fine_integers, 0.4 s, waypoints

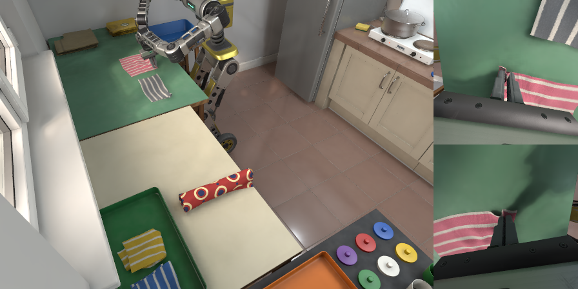R 341 -240 20, 0 0 -100, -100 -3 0, 3. L 363 -39 22, -15 -1 -99, 99 3 -15, 7. Base. Camera 765 1511 919, -33 -61 -72, -88 48 0
34148,-24012,1998,-22515,21859,-18,254,36301,-3935,2246,-21128,-21744,1686,698,0,0,0

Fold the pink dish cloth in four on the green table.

33699,-24024,1412,-22520,21861,-39,955,35424,-3952,1524,-21888,-22527,8,1213,-6,-2,-1
